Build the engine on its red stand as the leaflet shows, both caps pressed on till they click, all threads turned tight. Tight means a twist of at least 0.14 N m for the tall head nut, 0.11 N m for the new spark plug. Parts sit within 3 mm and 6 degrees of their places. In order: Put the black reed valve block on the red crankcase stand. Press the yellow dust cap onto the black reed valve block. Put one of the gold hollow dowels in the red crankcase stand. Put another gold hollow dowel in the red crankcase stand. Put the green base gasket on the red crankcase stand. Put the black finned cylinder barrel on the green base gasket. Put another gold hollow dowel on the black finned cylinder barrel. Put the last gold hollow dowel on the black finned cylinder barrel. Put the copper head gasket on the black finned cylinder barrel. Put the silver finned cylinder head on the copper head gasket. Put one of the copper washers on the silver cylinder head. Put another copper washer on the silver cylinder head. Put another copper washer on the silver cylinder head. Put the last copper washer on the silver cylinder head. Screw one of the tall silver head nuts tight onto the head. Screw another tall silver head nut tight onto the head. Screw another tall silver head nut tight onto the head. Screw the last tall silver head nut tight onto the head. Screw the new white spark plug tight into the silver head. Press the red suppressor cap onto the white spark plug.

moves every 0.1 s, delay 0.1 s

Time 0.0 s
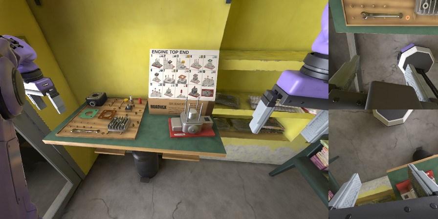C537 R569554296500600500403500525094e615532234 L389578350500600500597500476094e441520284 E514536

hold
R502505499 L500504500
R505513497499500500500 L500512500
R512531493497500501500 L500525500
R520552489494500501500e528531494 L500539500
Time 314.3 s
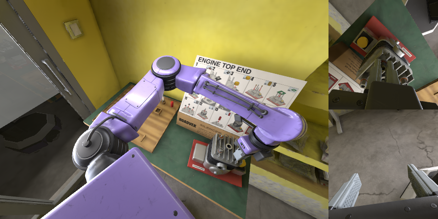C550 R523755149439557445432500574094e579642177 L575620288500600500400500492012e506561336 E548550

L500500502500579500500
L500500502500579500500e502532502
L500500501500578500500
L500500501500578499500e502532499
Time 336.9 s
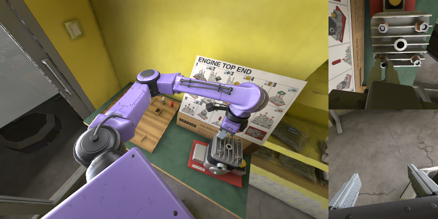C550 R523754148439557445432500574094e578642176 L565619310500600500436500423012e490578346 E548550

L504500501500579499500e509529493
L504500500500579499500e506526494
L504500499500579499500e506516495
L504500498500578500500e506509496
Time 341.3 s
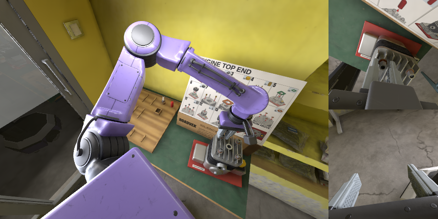C550 R523755149439557445432500574094e578642177 L566619309500600500599500489021e490538334 E548550

hold
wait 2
L500500500500500500500
hold
L500500500500500500479
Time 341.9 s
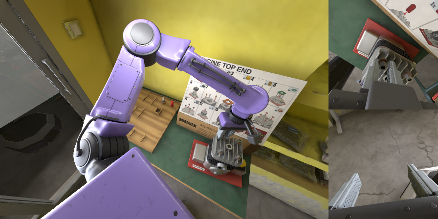C550 R523754148439557445432500574094e579642176 L566619309500600500600500498021e490537333 E548550

hold
hold
hold
L500500500500506500500
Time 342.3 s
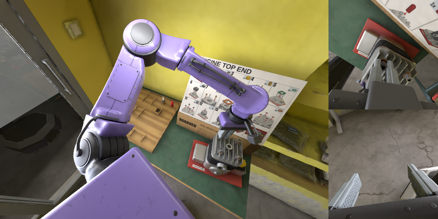C550 R523754148439557445432500574094e579642176 L566619309500600500600500498012e490537333 E548550

L500500500500518500500
L500500500500535500500e498513510
L500500500500554500500
L500500500500567500500e498526516
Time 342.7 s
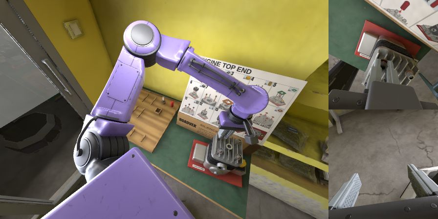C550 R523754148439557445432500574094e579642176 L566619309500600500598500482012e490538334 E548550

L500500500500574500500
L500500500500577500500e498531516
L500500500500578500500
L500500500500578500500e498529513
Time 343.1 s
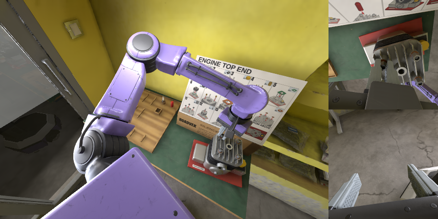C550 R523754148439557445432500574094e579642176 L566619309500600500558500419012e489546339 E548550

L500500500500578500500
L500500499500578500500e501528509
L500500499500578500500
L500500499500578500500e501528507
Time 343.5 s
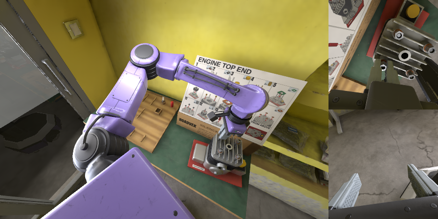C550 R523755148439557445432500574094e579642176 L566619309500600500475500403012e489555343 E548550

L500500499500578500500
L500500499500578500500e502529505
L500500499500578500500
L500500499500578500500e502527503
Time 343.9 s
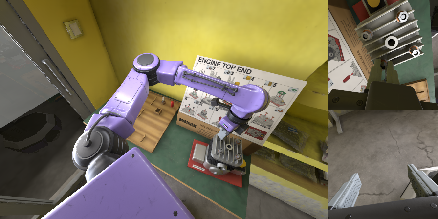C550 R523754148439557445432500574094e579642176 L566619309500600500410500456012e490564345 E548550

L500500499500578500500e502526502
L500500499500578500500e504529501
L500500499500578500500
L500500499500578500500e503529499
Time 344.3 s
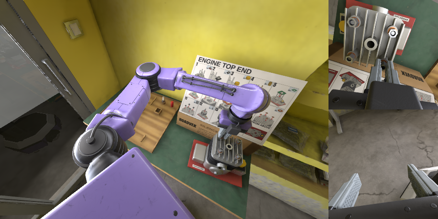C550 R523754148439557445432500574094e579642176 L566619309500600500408500540012e490572345 E548550

L500500499500578500500
L500500499500578500500e506528496
L499500499500578500500
L499500499500572500500e505527495
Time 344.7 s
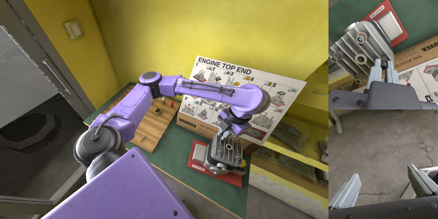C550 R523755148439557445432500574094e578642176 L566620309500600500471500596012e492581345 E548550

L499500499500561500500
L499500500500543500500
L500500500500524500500
L500500500500511500510
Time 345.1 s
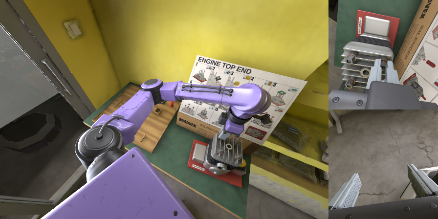C550 R523754148439557445432500574094e579642176 L566619309500600501541499591012e493588344 E548550

L500500500500503500509
hold
hold
L500500500500493500500
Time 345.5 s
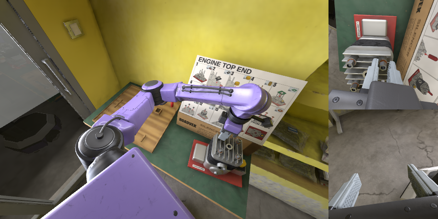C550 R523754148439557445432500574094e579642176 L566619309500600500549500587021e493589343 E548550

L499500500500482500500
L499499500500465500500e497488503
L499499500500446500500
L500500500500433500500e496479504
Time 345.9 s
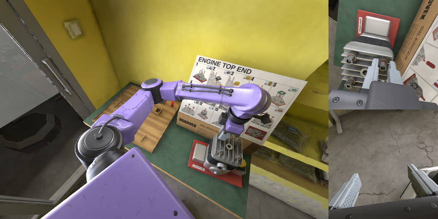C550 R523754148439557445432500574094e579642176 L566619309500600500528500596021e493587344 E548550

L500500500500425500500
L500500500499422500500e497474503
L500499500500422500500
L500499500500422500500e495474502
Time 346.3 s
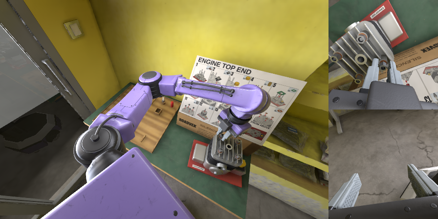C550 R523755148439557445432500574094e578642177 L566620309500600500449500586021e492580345 E548550

L500499500500422500500
L500500500500421500500e496476500
L500500500500421500500
L500500500500421500500e497476498
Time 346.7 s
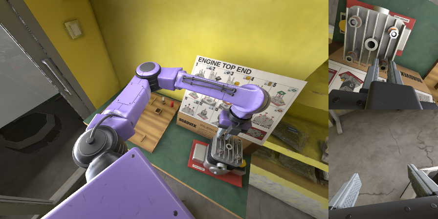C550 R523755148439557445432500574094e579642176 L566619309500600500401500517021e491571345 E548550

L500499500500422500500
L500499500500422500500e498476496
L500499500500422500500
L500500500500421500500e499475494
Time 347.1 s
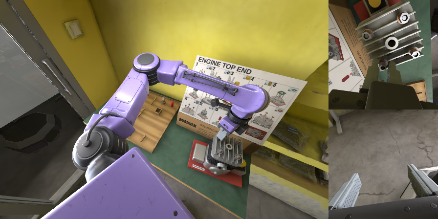C550 R523754148439557445432500574094e579642176 L566619309500600500424500435021e490562345 E548550

L500500500500421500500
L500500500500421500500e500475492
L500499500500422500500
L500499500500422500500e499474490
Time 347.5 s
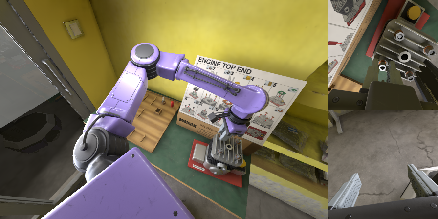C550 R523755148439557445432500574094e579642176 L566619309500600500501500400021e490554342 E548550

L500499500500422500500
L500500500500421500500e500473487
L500500500500421500500
L500500501500428500500e501475485
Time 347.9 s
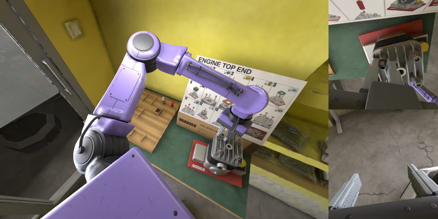C550 R523755148439557445432500574094e579642176 L566619309500600500577500436021e490545338 E548550

L500499501500440500500
L500499500500457499500
L500499500500475499500
hold
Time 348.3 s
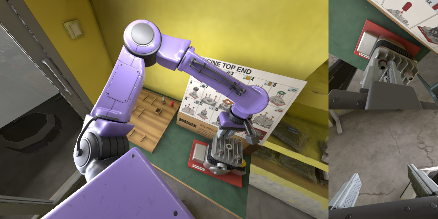C550 R523754148439557445432500574094e579642176 L566619309500600500600500495021e490537334 E548550

L499500500500497500500
Le500503502
L500500500
hold
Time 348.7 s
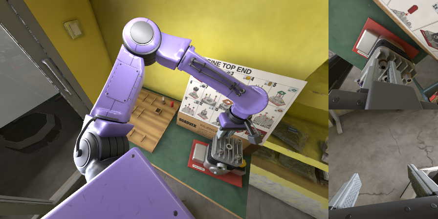C550 R523754148439557445432500574094e579642176 L566619309500600500600500501021e490536333 E548550

hold
L500500500500500500479
hold
hold
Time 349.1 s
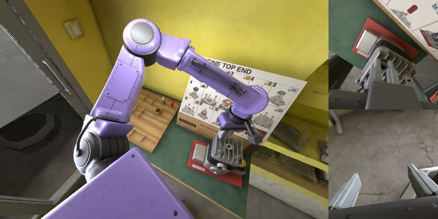C550 R523754148439557445432500574094e579642176 L566619309500600500600500501012e490537333 E548550

hold
L500500500500502500500
L500500500500512500500
L500500500500526500500
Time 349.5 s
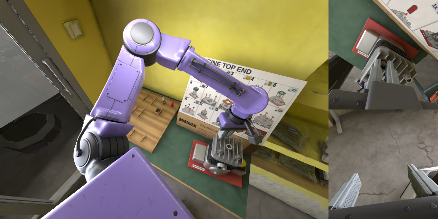C550 R523754148439557445432500574094e579642176 L566619309500600500600500500012e490537333 E548550

L500500500500545500500e498518513
L500500500500561500500
L500500500500572500500e498529518
L500500500500577500500
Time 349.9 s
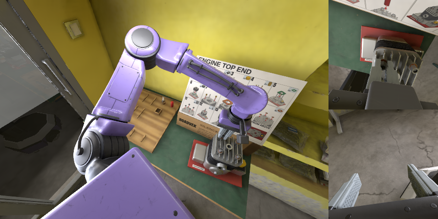C550 R523755148439557445432500574094e579642176 L566619309500600500588500452012e490541336 E548550

L500500500500578500500e499531515
L500500500500578500500
L500500500500578500500e500530511
L500500500500578500500
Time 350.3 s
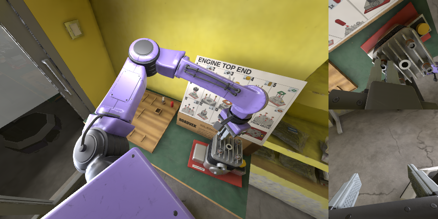C550 R523755148439557445432500574094e578642176 L566619309500600500521500402012e489550341 E548550

L500500499500579500500e500529509
L500500499500579500500
L500500499500579500500e501529507
L500500499500578500500
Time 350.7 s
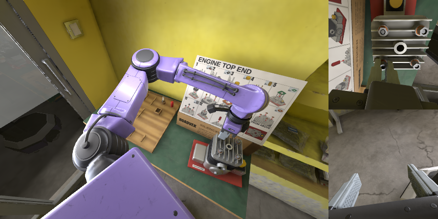C550 R523754148439557445432500574094e579642176 L566619309500600500438500421012e489559344 E548550

L500500499500578500500e503528504
L500500499500578500500
L500500499500579500500e503528502
L500500499500579500500
